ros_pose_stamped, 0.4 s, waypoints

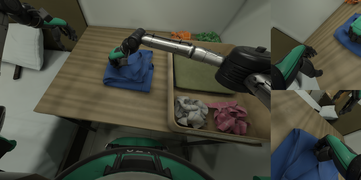R 531 113 809, 8 -2 -100, 27 96 0, 0, tips 16 48 119, 21 58 124, 4 57 123, -13 57 122, -28 59 109. L 563 335 930, -1 0 -100, -97 26 1, 62, tips 15 -8 125, 21 -85 125, 4 -86 126, -12 -86 122, -27 -88 110. Base. Head 2 52. Camera 138 3 1253, 49 3 -87, 4 -100 -1
right_pose: {position: {x: 0.5311, y: 0.1128, z: 0.8093}, orientation: {x: 0.138, y: 0.990, z: -0.006, w: 0.042}}
right_gripper: {position: 0.0000}
right_thumb: {thumb_x: 0.0156, thumb_y: 0.0480, thumb_z: 0.1191}
right_index: {index_x: 0.0206, index_y: 0.0582, index_z: 0.1241}
right_middle: {middle_x: 0.0037, middle_y: 0.0565, middle_z: 0.1230}
right_ring: {ring_x: -0.0125, ring_y: 0.0566, ring_z: 0.1220}
right_little: {little_x: -0.0279, little_y: 0.0589, little_z: 0.1092}
left_pose: {position: {x: 0.5632, y: 0.3348, z: 0.9296}, orientation: {x: 0.608, y: -0.794, z: -0.004, w: 0.002}}
left_gripper: {position: 0.0623}
left_thumb: {thumb_x: 0.0147, thumb_y: -0.0082, thumb_z: 0.1245}
left_index: {index_x: 0.0211, index_y: -0.0853, index_z: 0.1255}
left_middle: {middle_x: 0.0036, middle_y: -0.0858, middle_z: 0.1256}
left_ring: {ring_x: -0.0124, ring_y: -0.0862, ring_z: 0.1217}
left_little: {little_x: -0.0273, little_y: -0.0881, little_z: 0.1096}
base: {forward: 0.0000, left: 0.0000, turn_left: 0.000}
head: {pan: 0.041, tilt: 0.904}

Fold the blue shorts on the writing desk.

right_pose: {position: {x: 0.5313, y: 0.1119, z: 0.8109}, orientation: {x: 0.138, y: 0.990, z: -0.006, w: 0.042}}
right_thumb: {thumb_x: 0.0194, thumb_y: 0.0702, thumb_z: 0.1073}
right_index: {index_x: 0.0194, index_y: 0.0390, index_z: 0.1167}
right_middle: {middle_x: 0.0044, middle_y: 0.0483, middle_z: 0.1205}
right_ring: {ring_x: -0.0125, ring_y: 0.0536, ring_z: 0.1220}
right_little: {little_x: -0.0270, little_y: 0.0553, little_z: 0.1092}
left_gripper: {position: 0.0626}
left_thumb: {thumb_x: 0.0148, thumb_y: -0.0087, thumb_z: 0.1245}
left_index: {index_x: 0.0211, index_y: -0.0855, index_z: 0.1255}
left_middle: {middle_x: 0.0037, middle_y: -0.0860, middle_z: 0.1256}
left_ring: {ring_x: -0.0124, ring_y: -0.0865, ring_z: 0.1217}
left_little: {little_x: -0.0272, little_y: -0.0881, little_z: 0.1096}
